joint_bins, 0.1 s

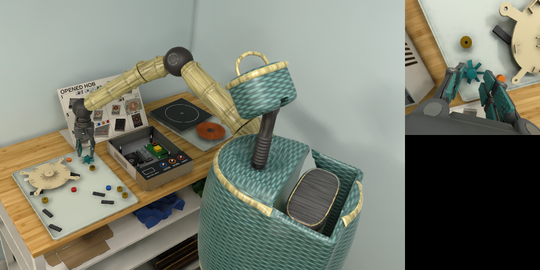R joints 116 13 28 75 -40 -52 -96, 902 -142 64, 0 0 -100, 81 58 0, 42. Torso joints 683. Base. Camera -215 926 1233, 37 -74 -57, -86 -50 10

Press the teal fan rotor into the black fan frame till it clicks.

128 128 128 128 128 128 128 95 128 128 128 128
